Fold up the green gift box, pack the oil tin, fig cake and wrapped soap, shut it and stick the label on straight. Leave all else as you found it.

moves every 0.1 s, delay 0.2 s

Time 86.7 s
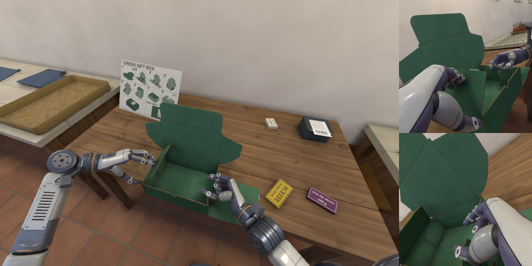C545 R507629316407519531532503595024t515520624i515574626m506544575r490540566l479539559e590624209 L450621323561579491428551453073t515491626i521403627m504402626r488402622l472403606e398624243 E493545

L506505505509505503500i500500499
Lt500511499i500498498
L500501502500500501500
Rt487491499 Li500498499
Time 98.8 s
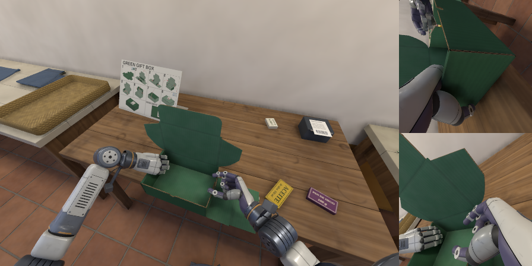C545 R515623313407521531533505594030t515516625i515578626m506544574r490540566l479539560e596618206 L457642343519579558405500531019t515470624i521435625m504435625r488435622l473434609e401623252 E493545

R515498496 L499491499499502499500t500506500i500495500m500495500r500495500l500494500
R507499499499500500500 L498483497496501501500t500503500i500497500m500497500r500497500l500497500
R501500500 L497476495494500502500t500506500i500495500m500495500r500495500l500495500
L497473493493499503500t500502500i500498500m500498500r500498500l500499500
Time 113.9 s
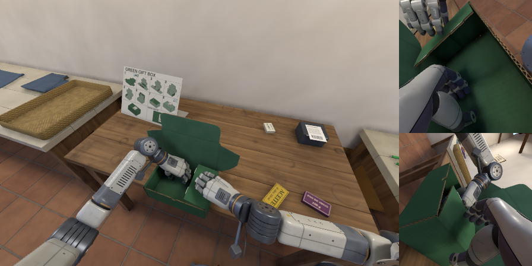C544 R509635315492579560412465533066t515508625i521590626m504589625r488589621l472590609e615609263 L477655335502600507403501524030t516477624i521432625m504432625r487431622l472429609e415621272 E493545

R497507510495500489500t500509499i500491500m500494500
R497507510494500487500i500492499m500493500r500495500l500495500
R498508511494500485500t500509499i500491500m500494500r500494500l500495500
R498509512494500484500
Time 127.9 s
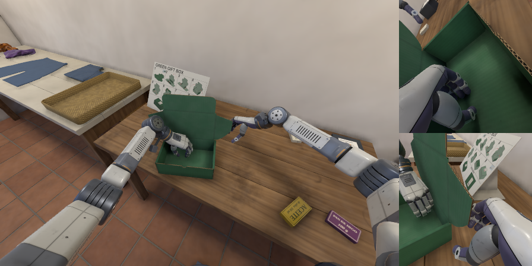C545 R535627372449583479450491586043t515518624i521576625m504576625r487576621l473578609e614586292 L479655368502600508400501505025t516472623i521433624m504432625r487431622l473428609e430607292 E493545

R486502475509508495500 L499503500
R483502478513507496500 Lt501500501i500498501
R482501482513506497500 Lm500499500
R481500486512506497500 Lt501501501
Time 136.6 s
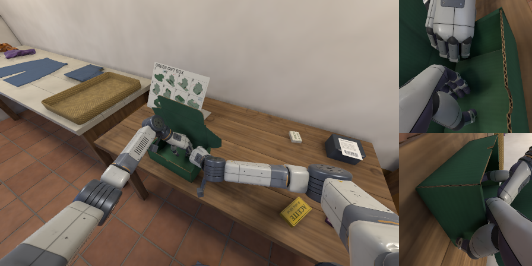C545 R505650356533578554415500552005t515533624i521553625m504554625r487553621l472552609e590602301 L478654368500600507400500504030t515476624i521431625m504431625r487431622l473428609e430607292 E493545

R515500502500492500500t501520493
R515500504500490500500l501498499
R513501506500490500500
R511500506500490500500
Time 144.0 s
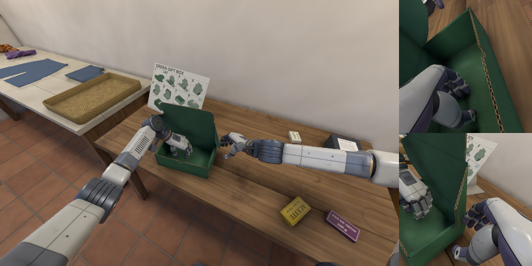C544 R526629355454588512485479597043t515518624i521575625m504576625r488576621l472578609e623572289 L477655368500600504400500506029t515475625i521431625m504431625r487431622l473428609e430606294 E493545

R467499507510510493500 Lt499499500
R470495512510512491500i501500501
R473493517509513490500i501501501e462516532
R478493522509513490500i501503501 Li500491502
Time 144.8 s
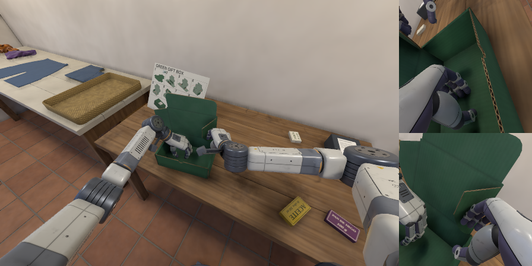C544 R511625363477589540503459591041t515518624i521574626m504575625r488576621l472578609e603584305 L478655368500600504400500506029t515476625i521431625m504431625r487431622l473428609e430606295 E493545

R498506530506509493500i499501500e476504512 L499520499t499499499
R502507527i499500500m500505500e489498507 Li500491501
R504505519e497497503 Lt499500500
R502504509499500499500i500499500m500505501 Li500491502
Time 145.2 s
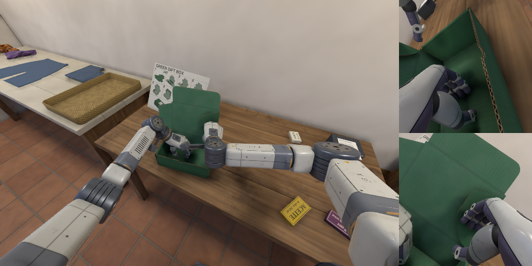C544 R509624374495585552511449585043t515518624i522577626m504574625r488576621l472578609e590588312 L478655368500600504400500506029t515475624i521431625m504431625r487431622l473428609e431606295 E493545

R499501497498499495500
R495498489496497491500m500505501
R493497483494495487500m500504501
R491498479494495486500
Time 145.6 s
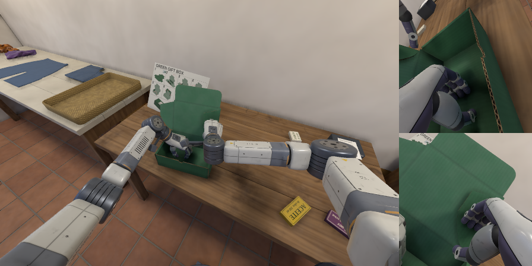C544 R509625377498585552510448585043t515518624i521576626m504575625r488576621l472578609e589587313 L477655368501600504400500506030t515476624i521431625m504431625r487431622l473428609e430606295 E493545

R490498478494495485500 Li501490502
R489498477494495485500e486490510
R490497478494495486500m500501500e485489510
R490496480494496488500m501500500e485493508
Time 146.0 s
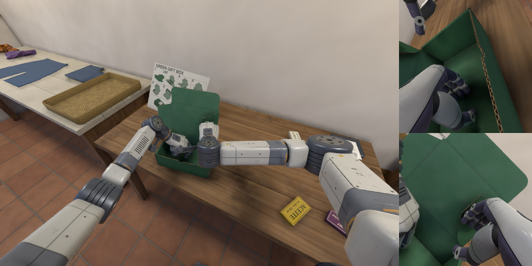C544 R506622368510588547496453588044t515518624i521576626m504578626r488576621l472578609e586584315 L477655368501600504400501506030t515476624i521431625m504431625r487431622l473428609e430606294 E493545

R494499489496497493500m500499500e490498504
R497501497498499497500 Lt499499501
Rm500499500
hold
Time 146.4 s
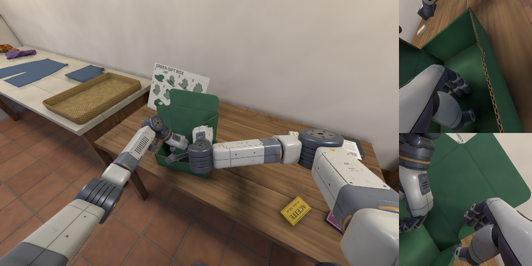C544 R503621359521588543484460590044t515518624i521576626m504578626r488576621l472578609e581582318 L478655368501600504400501506029t515476624i521431625m504431625r487431622l473428609e431606294 E493545

Rm500499500
Rm500499499 Lt499500500
hold
R500504505
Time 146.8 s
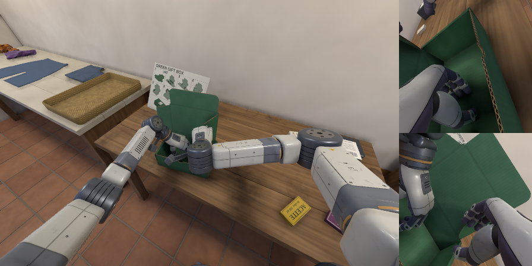C544 R503620359522588542484460590043t515518624i521576626m504577626r488576621l472578609e580582318 L477655368500600504400500506029t515475625i521431626m504431625r487431622l473428609e430606295 E493545

Lt499500500
hold
hold
R490506496494494501500t500503500i500498500r500499500l500499500 L499512498
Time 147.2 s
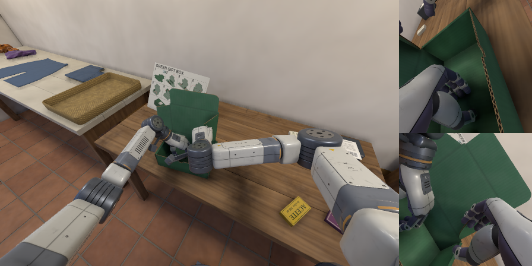C544 R503621359522588542484460590043t515518624i521576626m504575625r488576621l472578609e580582318 L477655368501600504400501506029t515475624i521431625m504431625r487431622l473428609e430606294 E493545

R481509488490489502500t500508499i500495499m500499500r500496500l500496500 L499504497t499501500
R481510483487487503500t501512498i500493499m500497500 L498494495
R487511484488487503500r500495500l500495500 L497483492
R493519494487487502500t500509498i500494499m500496499 L492472491500497499500i500500499
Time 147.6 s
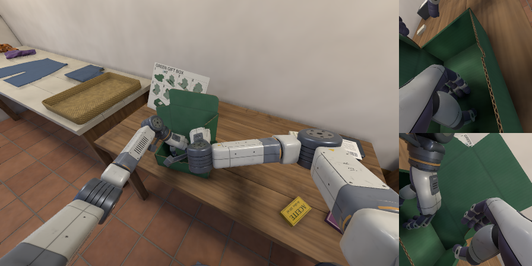C545 R498623354517592537476468592036t515523624i521572625m504575625r488574621l472576609e580582317 L477654366501600503400500506031t514475624i521428626m504431625r487431622l473428609e429607292 E493545

R496529508486487501500t500504500i500497500m500497500r500497500l500497500e511498496 L486468491498492497500t501500500i500507499
R494537523484487501500t499495502i500500501m500497501l500498500e506498498 L479468494496487495500i500508499
R492541532484487502500t499494502i500501501m500497501r500498500l500498500e499499501 L473468498494484493500r500499500
R491542534485488502500t499497501m500501500e491502503 L471469499494482492500
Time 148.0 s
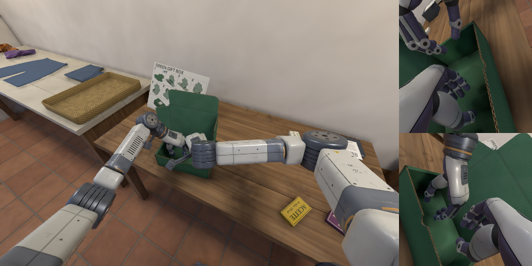C545 R495630353510597524463482591022t516532622i521566624m504571624r488570621l472572609e583582316 L474645363502600503400502501033t514476624i521425626m504431625r487431622l473428609e424608290 E493545

R492540533487490502500t500503500i500498500m500501500 L471469499494481491500
R495534526492493502500t500502500i500499500m500501500 L471469499494481492500
R500528517t500498500i500501500m500499500r500501500l500501500 L471471500494481492500l500499500
R502523510t500495500i500503500r500502500 L470472502495481492500
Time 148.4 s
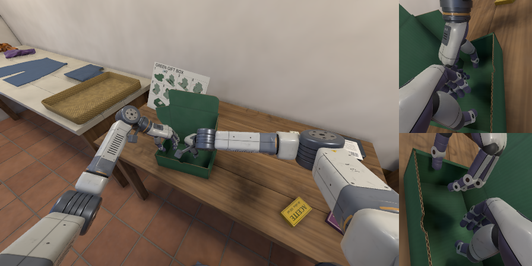C545 R492648365506600503447501585025t515529624i521567625m504570625r488568621l472570609e579583316 L463631362514599496404513474030t515476624i521430626m504431625r487430622l473428609e414610285 E493545

R502519506 L471473503495481492500
R501516503l500501500 L471475504495481492500
R501516500 L471477505495481493500m500499500
R502517500t500500501i500503501l500502500 L472481508496481493500
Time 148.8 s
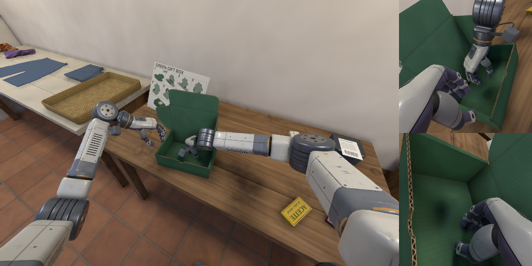C545 R492655369504600502446501584028t515525624i521568625m504570625r488569621l473571609e578586316 L453621363524597495414519452031t515476624i521430626m504431625r487430622l473428609e410610282 E493545

Rt501502500i500501501l500501500 L472483512496480493500
Rt501508499i500499500m500498500 L472486515496480493500
Rt502513497i500496499m500497499 L473488517496480493500t500501500i500499500r500499500l500499500
L474492521496480494500
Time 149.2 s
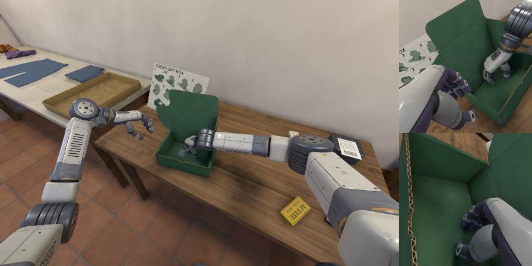C544 R491655371504600503446500584029t514524624i521566625m504569625r488570621l473572609e577587317 L441611366537593498435524428031t515476624i521430626m504430625r487430622l473428609e404609280 E493545

Rt502512498 L476497525496480494500m500499500
Rt500504500i500498501 L479504530496480495500
Rt500498501i500501501 L484511534496481495500t500501500l500499500
Rt500496502i500502502m500501501 L492522540494482494500
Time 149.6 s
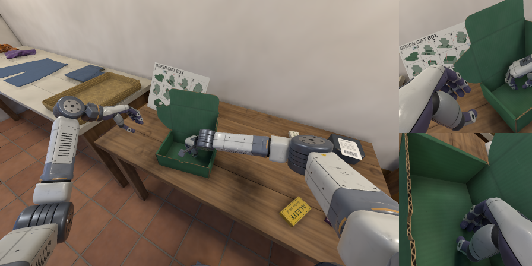C545 R491655371503600504446499584016t516535621i521564623m504566624r488570621l473571609e577587316 L432607373544590503456524413032t515477624i522429626m504430625r487429622l473427609e403608280 E493545

Rt500494502 L501531545493483493500i499499500m500499500r500499500
Ri501503502m500502501 L516536544491487492500
Rt499493502 L528537540489490491500t500501500l500499500
Rt499492502i501504501 L539531531487494489500
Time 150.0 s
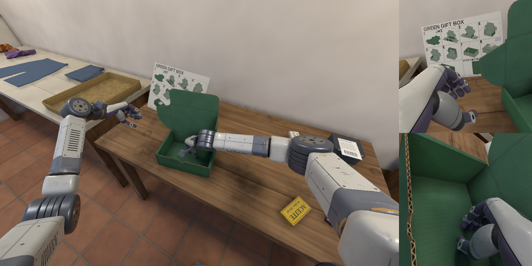C545 R491655371503600504446498584016t516535622i520564624m504567625r488570621l473571609e577587316 L429615389551586508484519403034t515478624i521429626m504428625r487428622l473426609e410605288 E493545

Ri500505501 L544524522486495487500
L545514513487496486500
Rt499491502 L539509507488497488500
L524504504492498492500
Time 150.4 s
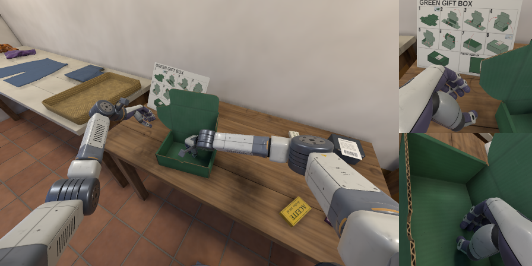C545 R491655371503600504446498584016t516535622i520564624m504568625r488570621l474571609e577587316 L444626399564577498494503400035t515478624i521428626m504428625r487428622l473425609e421600296 E493545

hold
L501501502
hold
hold
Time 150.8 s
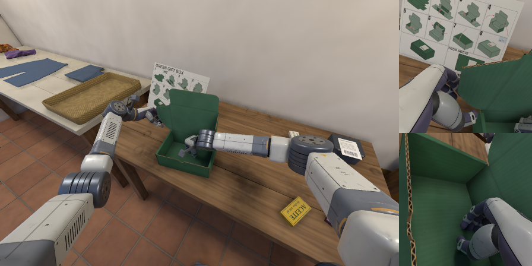C545 R491655371503600504446498584016t516535622i520564624m504568625r488570621l473572609e577587316 L453626399571570493496494400035t515478624i521428626m504428625r487428622l473425609e424599298 E493545

R504518498 L497502495494502496500r500499500
R504520498 L495501487488503493500t500501500i500499500m500499500l500499500
L493500481486504492500r500499500
L494501479489504494500t500502500i500498500m500498500r500498500l500498500
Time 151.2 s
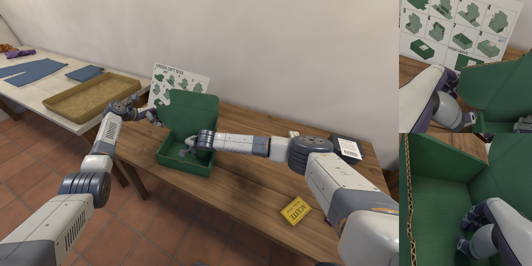C545 R491655371503600504446498584016t516535622i520564624m504568625r488570621l473572609e577587317 L453626399572569491495492400035t515478624i521428626m504428625r487428622l473425609e424599298 E493545

L498501475496504498500
L504499471503504503500t500502500i501500499m500498500r500498500e490531472
L514497471507504505500e492533469
L522494474508503505500t500502500m500499500r500499500l500498500e496527473
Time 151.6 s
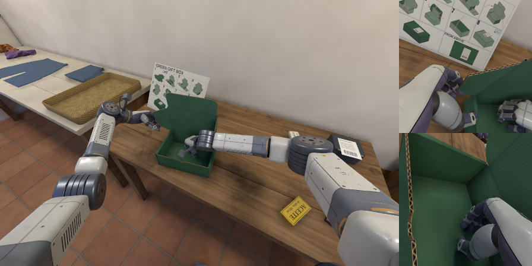C545 R491655371503600504446498584016t516534622i520564623m504568625r488570621l474571609e577587316 L451625387576562479489480403041t515480624i520422626m504425626r487425622l473423609e420605292 E493545

L528493483508500503500r500499500e497522477
L532495491509498501500t500502500m500499500r500498500e500518481
L534498501509496499500i501505499e504513487
L534500509509496499500i501503500m500499500l500499500e505507493
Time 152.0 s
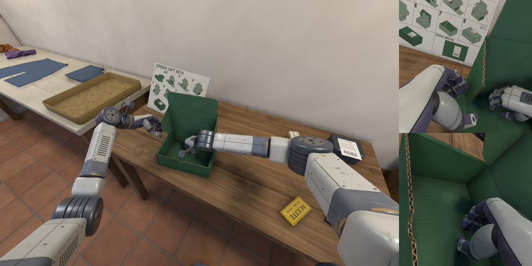C544 R491655371503600504446498584016t516534622i520564623m504568624r488570621l474571609e577587317 L457623379571568484489489401044t515482624i521421625m504424626r487424622l473422609e418613285 E493545

L531503518509495499500e505502500
L527505524508495499500i500498500e503497505
L519507526505497499500i500497500e500491511
L513507524503499499500i500497500e499487514
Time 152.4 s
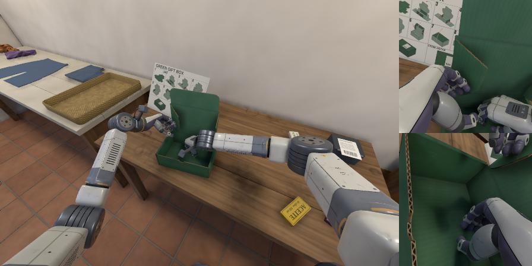C544 R491655371503600504446498584016t516534622i520564623m504568624r488570621l473572609e577587317 L472622382572569499495503400043t514483624i521427625m504423625r487423622l473421609e420616282 E493545

L506506517m501498500e499491510
L503503508501499500500m501496500
L499500494502498501500m501494501
L497498482503496502500m501493501
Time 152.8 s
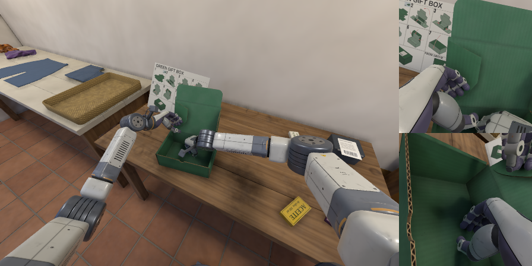C544 R491655371503600504446498584016t516534622i520564623m504567624r488570621l473572609e577587317 L476623388573568503498507400042t514483624i521423625m503427625r487423622l473421609e420613285 E493545

L494497472505494503500m501493501
L493496468506493503500m500495501
L494496467506494503500
L495495470505494502500i499499501m499502500
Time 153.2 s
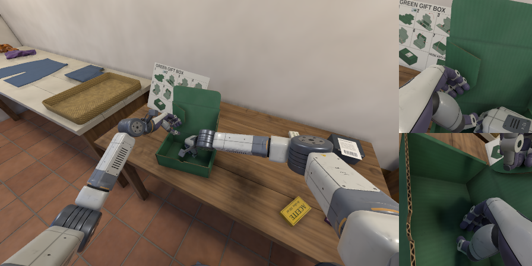C545 R491655371503600504446498584016t516534622i520564623m504567624r488570621l473572609e577587317 L475621380571570512504513401046t514483624i521423625m505421625r487423622l473421609e415619275 E493545

L496497482
Lm500503499
hold
hold
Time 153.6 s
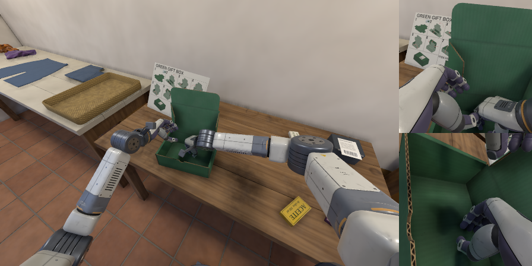C544 R491655371503600504446498584016t516534622i520564623m504567624r488570621l473572609e577587317 L473619370568570521510520403046t514483624i521422626m504421626r487423622l473421609e413624266 E493545

hold
hold
L499504504
L499505506
Lm500500501
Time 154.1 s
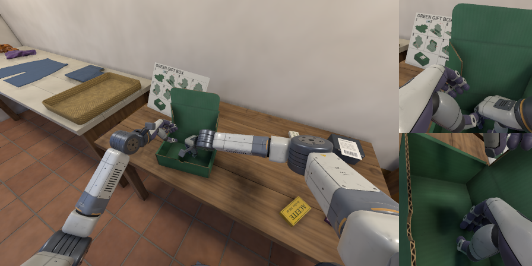C545 R491655371503600504446498584016t516534622i520564623m504567624r488570621l473572609e577587317 L473619370568570521510519402045t514483624i520422626m504423625r487423622l473421609e413624266 E493545

hold
Li501500499
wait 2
Li500499500
Re499520490
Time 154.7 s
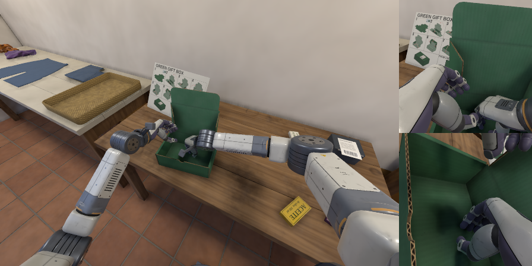C544 R491655371503600504446498584016t516534622i520564623m504567624r488570621l473572609e577587317 L473620371568570521510519402044t514483624i521424625m504423626r487423622l473421609e413623266 E493545

R504520498e497532484
Re496539479 Li500498500m500500499
Re494537479
Re492536478
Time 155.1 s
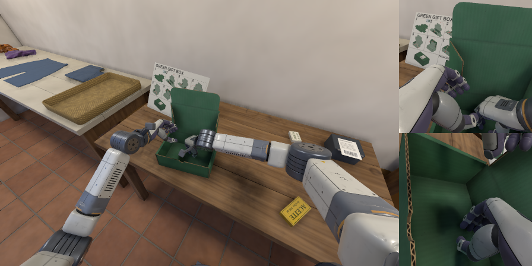C545 R491655371503600504446498584016t516534622i520564623m504567624r488570621l473572609e577592314 L473620371568570521510519402045t514483624i521423625m504423626r487423622l473421609e413624266 E493545

Re489535477 Li500499501
Re487534475
Re485533475
Re482532474 L500503503
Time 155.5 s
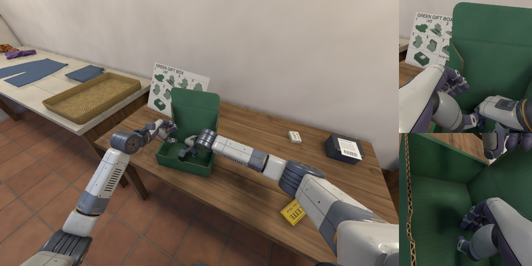C545 R491655371503600504446498584016t516534622i520564623m504567624r488570621l473572609e573607305 L473620371568570521510519402045t514483624i521422626m504423625r487423622l473421609e413623266 E493545

Re480530474 Lm500499501
Re478527474
Re482521479 Li499500500
hold
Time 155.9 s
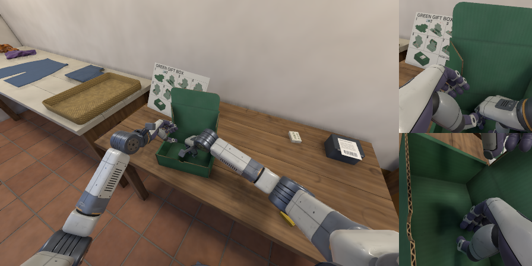C545 R491655371503600504446498584016t516534622i520564623m504567624r488570621l473572609e566617297 L473620371568570521510519402045t514483624i521422626m504423625r487423622l473421609e413624266 E493545

Li500500499
hold
hold
R504513497 L490491501502499501500t501501500i500499500m500499500r500499500l499499500
R504505496 L479480499504499502500t501502500i500497501m500497500r500498500l499498500
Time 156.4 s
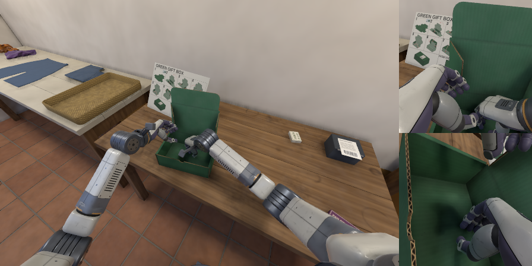C545 R491655371503600504446498584016t516534622i520564623m504567624r488570621l473572609e564620295 L473620371568570521510519402045t514483624i521423625m504423626r487423622l473421609e413624266 E493545

R503494494 L468469501505498503500
R502483493 L466464504505498504500t500503500i500497500m500497499r500497500l500497500
R500472492t500496501i500502501 L466460509504497504500i500499500m500498500l500498500
R499467491 L467461514503497505500t500503500i500498500m500498500r500498500l500498500
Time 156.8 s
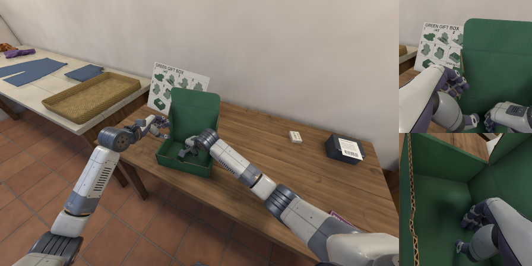C545 R492652368504600502446501584027t515526624i521568625m504569625r488570621l473572609e565619293 L462609370565571527512526404050t515485624i521420626m504420625r487421622l472418609e406620265 E493545

R499466491m500501500 L468461519502497505500i500499500m500499500
R499466491 L469462522502497505500t500502500i500498500m500498500r500498500l500498500
R501469489499500500500 L469462522500497505500m500499500
R505472484499499502500t500498500i500502500m500502500r500503500l500502500 L470462521499497506500t500502500i500498500m500498500r500498500l500498500
